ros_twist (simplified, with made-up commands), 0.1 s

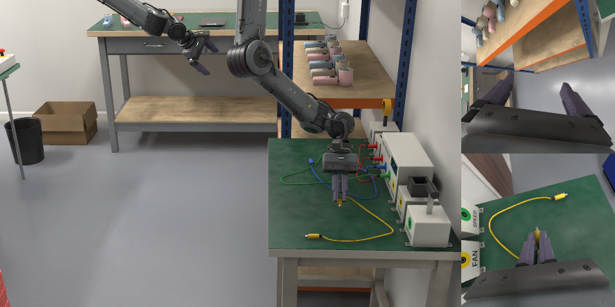R 92 -543 60, -42 -45 -79, -74 68 0, 11. L 212 269 258, 71 0 -71, -66 -35 -66, 94. Base. Camera -935 -1464 833, 53 74 -42, 81 -59 -2

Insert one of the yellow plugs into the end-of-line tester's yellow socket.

right_twist: {linear: {x: 0.085, y: 0.013, z: 0.000}, angular: {x: -0.01, y: 0.02, z: 1.09}}
right_gripper: {position: 0.000}
left_twist: {linear: {x: 0.000, y: 0.000, z: 0.000}, angular: {x: 0.00, y: 0.00, z: 0.00}}
left_gripper: {position: 0.094}
cmd_vel: {linear: {x: 0.000, y: 0.000}, angular: {z: 0.00}}
